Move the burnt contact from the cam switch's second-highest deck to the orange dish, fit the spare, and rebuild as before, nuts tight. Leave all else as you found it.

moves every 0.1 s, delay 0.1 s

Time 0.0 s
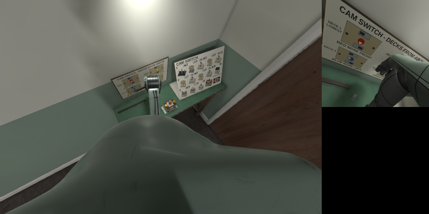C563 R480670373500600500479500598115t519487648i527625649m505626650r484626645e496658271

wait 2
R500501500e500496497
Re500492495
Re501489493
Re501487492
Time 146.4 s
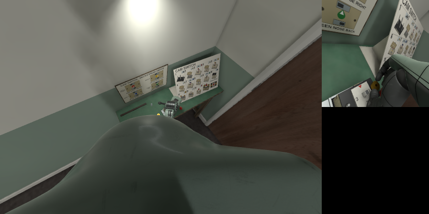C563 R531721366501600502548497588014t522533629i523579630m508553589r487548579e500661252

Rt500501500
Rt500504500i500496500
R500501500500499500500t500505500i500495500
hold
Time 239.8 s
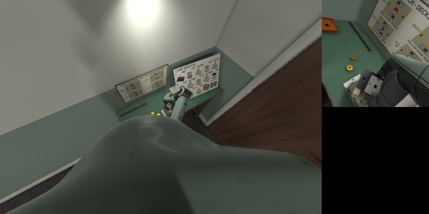C563 R520713362510599493420512558027t518524649i520587650m508554576r487552567e509657272

R500498500
R500497500
R500495499
R500494499
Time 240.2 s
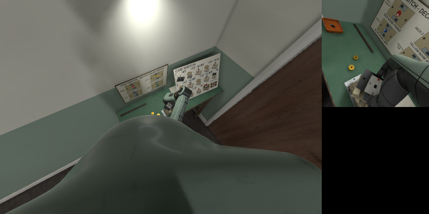C563 R520712362511599493417513554027t518524649i520587650m508554576r487552567e510656274

R500494500
R500493500
R500493500
R500494500
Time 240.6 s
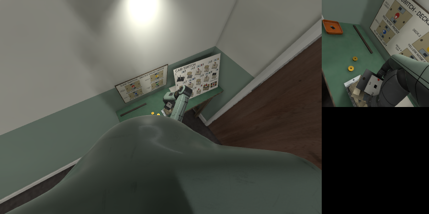C563 R520709362511599493417513554027t518524649i520587650m508554576r487552567e510656274

R500496500
R500497500
hold
hold
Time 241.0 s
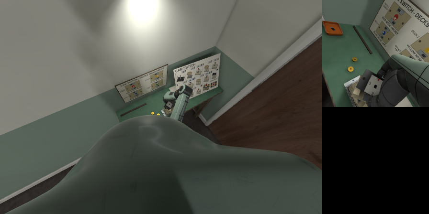C563 R520708362511599493417513554027t518524649i520587650m508554576r487552567e510656275

R499500502500501501500t503513498i502489498
R499499504500503502500
R498499507499505502500
R497499509499507503500
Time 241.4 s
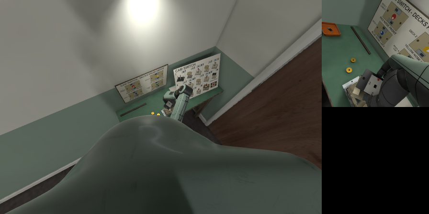C563 R520708363508599492419511557027t519524649i520587650m508554576r487552567e510656275

R496500511500508502500
R495501512500508501500
R494502513500509500500
R494502514501509500500
